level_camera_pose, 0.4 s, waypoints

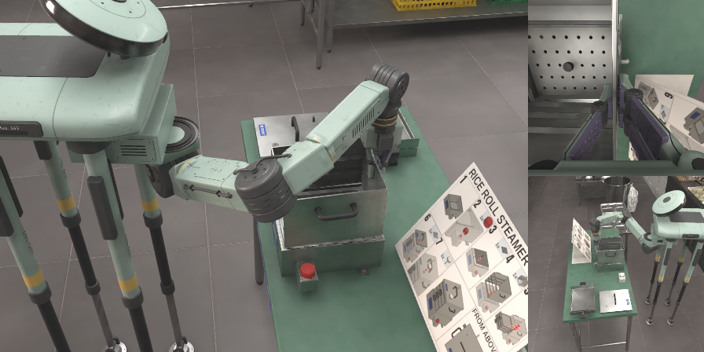R 252 900 1053, 0 100 0, 99 0 13, 4. Base. Camera 1125, -1 65 76, 100 1 0
R563725513500600500599500513004 B500500500

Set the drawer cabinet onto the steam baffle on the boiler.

R563726513497600500599503513000
